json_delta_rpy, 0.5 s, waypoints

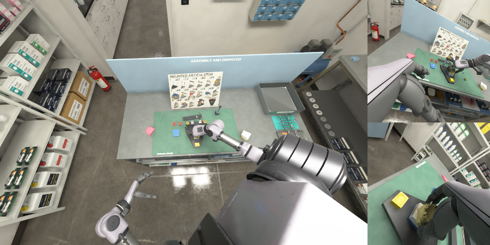R 324 -327 67, 14 -11 -98, 66 75 1, 52, tips 15 13 124, 23 78 125, 5 82 126, -12 43 56, -28 40 51. L 298 94 244, -50 -67 -55, -86 47 21, 96, tips 15 12 123, 26 -105 124, 5 -106 125, -16 -106 122, -40 -102 103. Base. Head -48 66. Camera 200 -44 962, 27 -30 -91, -74 -67 0

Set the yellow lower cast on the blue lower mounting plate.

{"right": {"position": {"x": 0.0, "y": 0.0, "z": -2.0}, "grip": 0.56, "thumb": {"thumb_x": -0.3, "thumb_y": -1.0, "thumb_z": 0.0}, "index": {"index_x": 0.0, "index_y": 1.3, "index_z": 0.0}, "middle": {"middle_x": 0.0, "middle_y": 1.4, "middle_z": 0.1}, "ring": {"ring_x": 0.2, "ring_y": -0.7, "ring_z": 0.2}, "little": {"little_x": 0.6, "little_y": -1.4, "little_z": 1.6}}, "left": {"position": {"x": -0.2, "y": 0.6, "z": -0.5}, "rotation": {"roll": 0.0, "pitch": 0.0, "yaw": 0.5}, "index": {"index_x": 0.0, "index_y": 0.1, "index_z": 0.0}, "middle": {"middle_x": 0.0, "middle_y": 0.1, "middle_z": 0.0}}, "base": {"forward": 0.0, "left": 0.1, "turn_left": 0.0}}
